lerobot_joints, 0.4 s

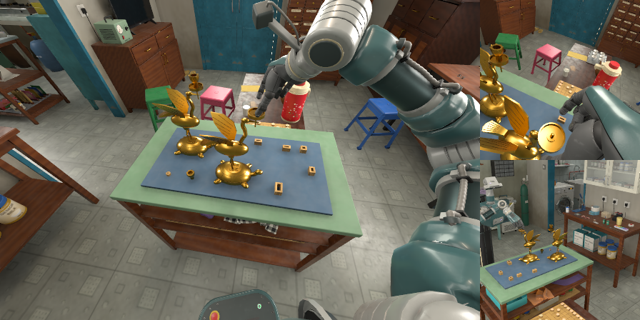R joints 88 58 -58 120 72 -87 82, 518 -139 345, 11 39 -91, 96 -27 0, 44, tips 15 6 125, 15 87 125, 7 44 74, -10 40 66, -22 39 60. Torso joints 648. Base. Camera 129 -18 586, 64 -11 -76, -18 -98 0
{"j1.pos": 88.1, "j2.pos": 58.3, "j3.pos": -58.1, "j4.pos": 120.1, "j5.pos": 72.5, "j6.pos": -87.3, "j7.pos": 81.6, "grip.pos": 46, "thumb_x.pos": 15.4, "thumb_y.pos": 6.1, "thumb_z.pos": 124.5, "index_x.pos": 14.6, "index_y.pos": 87.2, "index_z.pos": 125.4, "middle_x.pos": 6.6, "middle_y.pos": 43.7, "middle_z.pos": 74.1, "ring_x.pos": -10.0, "ring_y.pos": 39.8, "ring_z.pos": 66.3, "little_x.pos": -21.5, "little_y.pos": 38.7, "little_z.pos": 59.8, "t1.pos": 647.5, "forward.pos": 0.0, "left.pos": 0.0, "turn_left.pos": 0.0}

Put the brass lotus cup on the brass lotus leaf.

{"j1.pos": 93.3, "j2.pos": 47.7, "j3.pos": -63.6, "j4.pos": 117.3, "j5.pos": 72.0, "j6.pos": -86.2, "j7.pos": 71.0, "grip.pos": 46, "thumb_x.pos": 14.4, "thumb_y.pos": 6.0, "thumb_z.pos": 124.5, "index_x.pos": 14.6, "index_y.pos": 87.4, "index_z.pos": 125.4, "middle_x.pos": 6.6, "middle_y.pos": 43.1, "middle_z.pos": 73.6, "ring_x.pos": -10.0, "ring_y.pos": 39.9, "ring_z.pos": 66.3, "little_x.pos": -21.3, "little_y.pos": 38.7, "little_z.pos": 59.9, "t1.pos": 647.6, "forward.pos": -0.1, "left.pos": 0.1, "turn_left.pos": 0.0}
